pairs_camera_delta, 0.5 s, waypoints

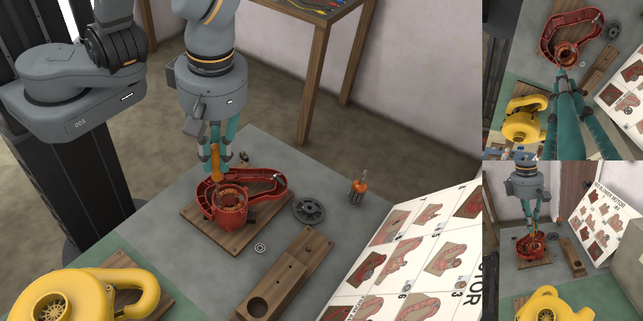R -44 2 633, -2 67 74, 86 -37 35, 18. Camera 670, 2 -68 -73

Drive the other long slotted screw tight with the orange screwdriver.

position x=+0 y=-2 z=-3 rotation rx=+0.4 ry=-14.4 rz=-16.0 grip=-8
